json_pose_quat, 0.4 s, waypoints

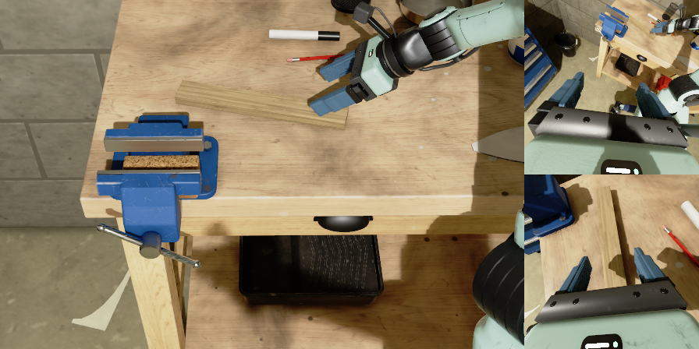R 157 -609 64, 75 -18 -64, -24 -97 0, 77. L 272 71 308, 20 -77 -61, -95 -30 7, 94. Camera 264 297 864, 0 -67 -75, -100 1 0
{"right": {"position": [0.157, -0.609, 0.064], "rotation": [0.051, 0.899, -0.109, 0.420], "gripper": 0.077}, "left": {"position": [0.272, 0.071, 0.308], "rotation": [0.287, 0.733, -0.516, 0.337], "gripper": 0.094}}

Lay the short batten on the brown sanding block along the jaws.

{"right": {"position": [0.172, -0.610, 0.022], "gripper": 0.071}, "left": {"position": [0.272, 0.070, 0.308]}}
